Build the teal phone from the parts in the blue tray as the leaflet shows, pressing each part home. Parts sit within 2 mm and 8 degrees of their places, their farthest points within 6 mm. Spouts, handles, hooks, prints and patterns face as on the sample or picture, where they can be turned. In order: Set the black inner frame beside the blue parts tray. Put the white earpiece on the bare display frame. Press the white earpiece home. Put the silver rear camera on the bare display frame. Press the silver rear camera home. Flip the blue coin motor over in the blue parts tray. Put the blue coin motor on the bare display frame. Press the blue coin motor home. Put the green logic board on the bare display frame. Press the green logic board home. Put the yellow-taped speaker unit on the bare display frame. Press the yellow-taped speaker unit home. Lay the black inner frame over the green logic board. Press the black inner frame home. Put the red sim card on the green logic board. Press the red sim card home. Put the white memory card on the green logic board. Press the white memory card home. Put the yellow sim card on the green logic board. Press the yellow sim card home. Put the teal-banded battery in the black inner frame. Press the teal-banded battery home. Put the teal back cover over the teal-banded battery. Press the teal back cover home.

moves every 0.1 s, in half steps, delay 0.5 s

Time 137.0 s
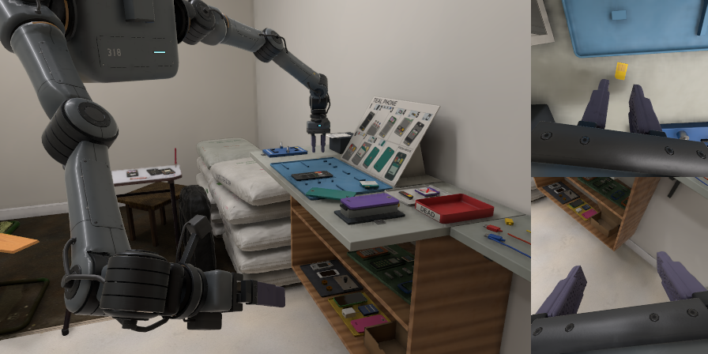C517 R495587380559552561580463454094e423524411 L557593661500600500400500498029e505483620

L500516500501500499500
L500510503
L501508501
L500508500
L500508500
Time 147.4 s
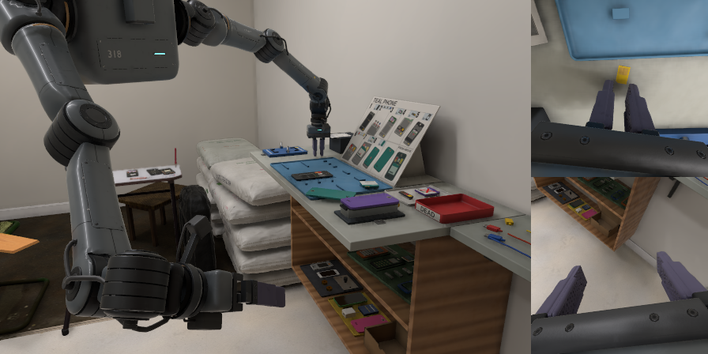C517 R495587380559552561580463454094e423525411 L557597661500600505400500497019e505484620

L500508500
L500508500
L500506500
hold
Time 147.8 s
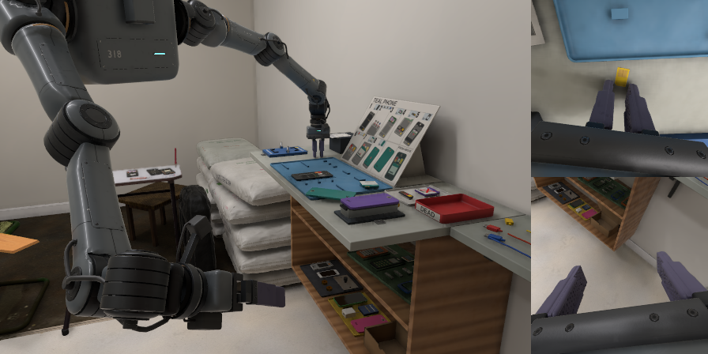C517 R495587380559552561580463454094e423525411 L557599661500600500400500497019e506487618

hold
L500506500500500500497
L500506500500500500496
hold
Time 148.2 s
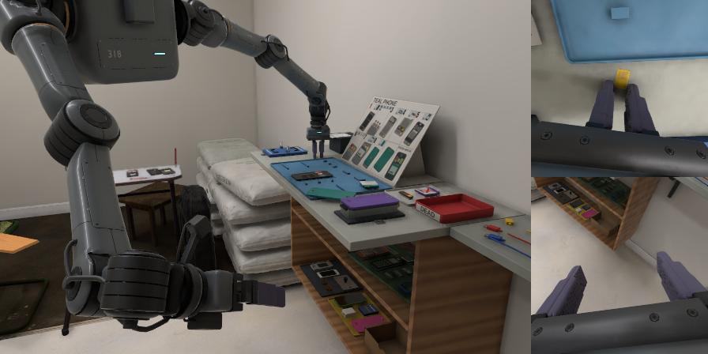C517 R495587380559552561580463454094e423525411 L557600661500600500400500497019e506489618

hold
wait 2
L499506496500500500497
hold
L497506497500500500496
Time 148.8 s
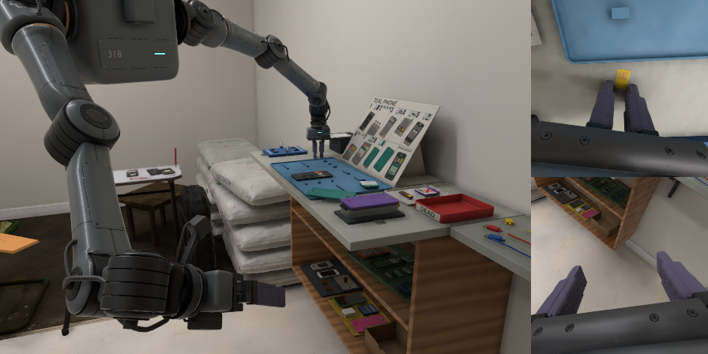C517 R495587380559552561580463454094e423525411 L557600661500600500400500497018e506489617

L497506497500500500508
hold
hold
hold
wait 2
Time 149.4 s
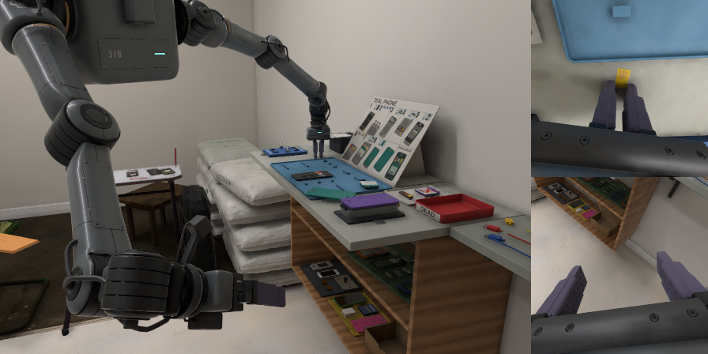C517 R495587380559552561580463454094e423525411 L557600661500600500400500496014e506489617

hold
L500508497501500499500
L500510497503500500500
L499510496506500500500
L496508493508502500500
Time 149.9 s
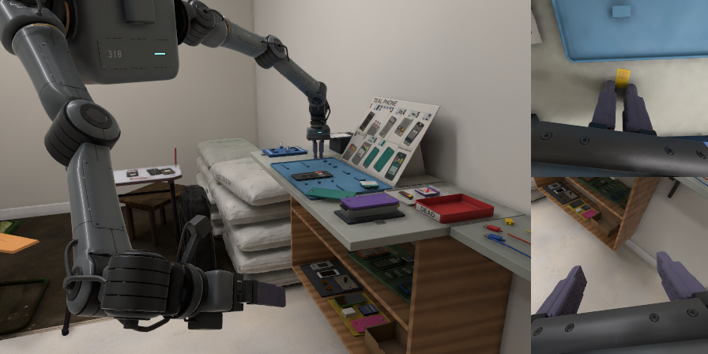C517 R495587380559552561580463454094e423525411 L557600661500600500400500496015e506489617

L496508496514502500500
L496504496518500502500
L497502494521500502500
L497502494520500500500
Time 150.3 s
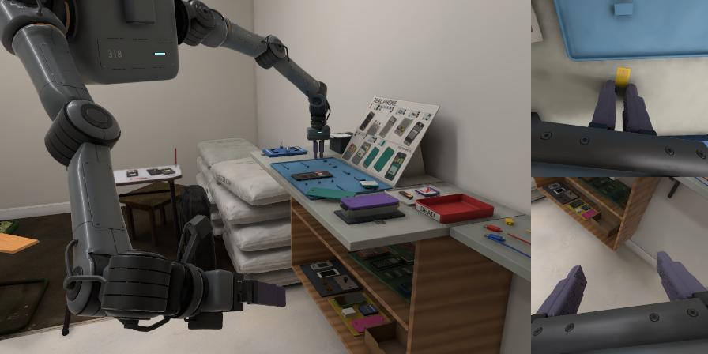C517 R495587380560552561580463454094e423525411 L558600662500600502400500496015e506488618

L499502496513500499500
hold
hold
L500504497500500500509
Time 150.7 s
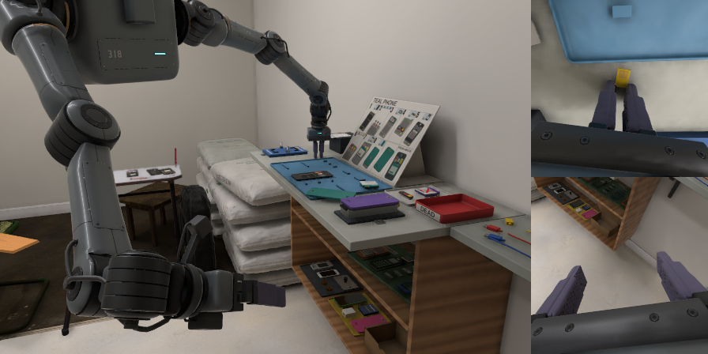C517 R495587380559552561580463454094e423525411 L557600662500599513400500496015e506485619

hold
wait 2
L500502497
L500500497
L499492499
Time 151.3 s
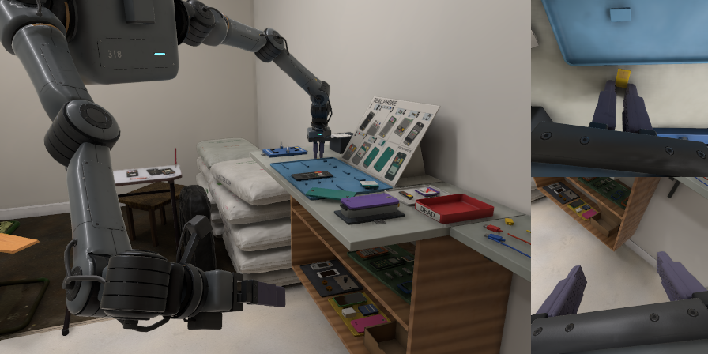C517 R495587380559552561580463454094e423525411 L557600661500598521400500496015e506483619

L499482499
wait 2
L500500500
L500500500
L500498500
L500490500
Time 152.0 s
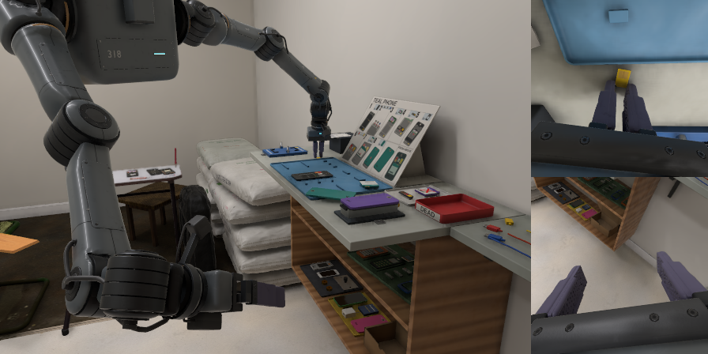C517 R495587380559552561580463454094e423525411 L557598661500598521400501497015e505481621

L500482497500496500500
L500480492497478497500
L500482483495456491500
L499486473493438487500
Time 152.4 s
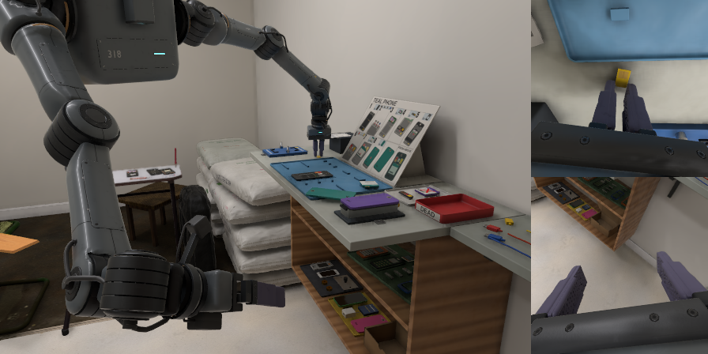C517 R495587380559552561580463454094e423525411 L557597661500598521400500497015e505481621

L498488466493428487500
L498488460493424487500
L498490458493424487500
L497492456493422490500
